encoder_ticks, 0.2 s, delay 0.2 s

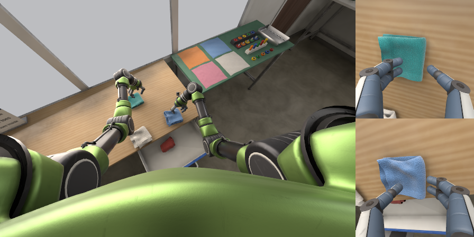R joints -9 12 87 51 -101 92, 505 -45 870, -5 16 -99, 29 -94 -17, 50, tips 0 -34 146, 12 33 147, -12 33 147. L joints 7 32 60 27 -79 105, 685 269 870, 0 19 -98, 43 -89 -17, 50, tips 0 34 145, 12 -33 146, -12 -33 147. Torso joints 680. Base. Head -5 66. Camera 93 -5 1663, 40 -4 -91, -9 -100 0
1945,2185,3036,2624,893,3092,50,0,-34,146,12,33,147,-12,33,147,2125,2415,2734,2360,1150,3241,50,0,34,145,12,-33,146,-12,-33,147,680,0,0,2048,1991,2798

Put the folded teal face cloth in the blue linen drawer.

1945,2186,3033,2624,894,3089,49,0,-34,146,12,33,147,-12,33,147,2124,2414,2736,2360,1149,3241,50,0,34,145,12,-33,146,-12,-32,146,680,0,0,2048,1992,2798
